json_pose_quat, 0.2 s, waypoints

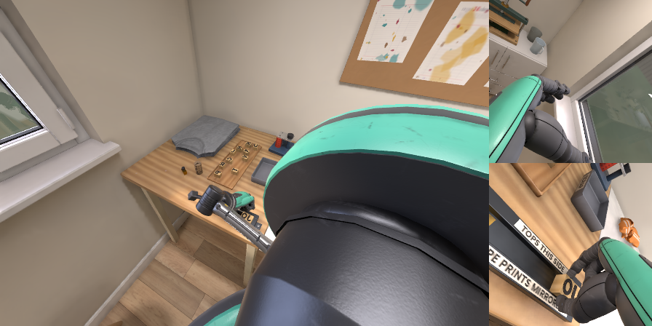R 262 -343 30, -33 -6 -94, 18 -98 0, 16, tips 15 25 124, 15 67 126, 7 45 63, -10 42 56, -22 42 51. L 346 445 625, 94 24 -24, 28 -95 14, 96, tips 15 12 123, 21 -106 124, 4 -106 125, -13 -107 122, -28 -104 102. Base. Head -52 42. Camera 67 -66 606, 43 -59 -68, -79 -61 3
{"right": {"position": [0.262, -0.343, 0.030], "rotation": [0.015, 0.981, 0.091, -0.170], "gripper": 0.016, "thumb": [0.015, 0.025, 0.124], "index": [0.015, 0.067, 0.126], "middle": [0.007, 0.045, 0.063], "ring": [-0.010, 0.042, 0.056], "little": [-0.022, 0.042, 0.051]}, "left": {"position": [0.346, 0.445, 0.625], "rotation": [0.033, -0.772, -0.154, -0.615], "gripper": 0.096, "thumb": [0.015, 0.012, 0.123], "index": [0.021, -0.106, 0.124], "middle": [0.004, -0.106, 0.125], "ring": [-0.013, -0.107, 0.122], "little": [-0.028, -0.104, 0.102]}, "base": [0.000, 0.000, 0.000], "head": [-0.915, 0.728]}

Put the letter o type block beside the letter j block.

{"right": {"gripper": 0.017, "index": [0.015, 0.068, 0.125], "ring": [-0.011, 0.043, 0.056]}}
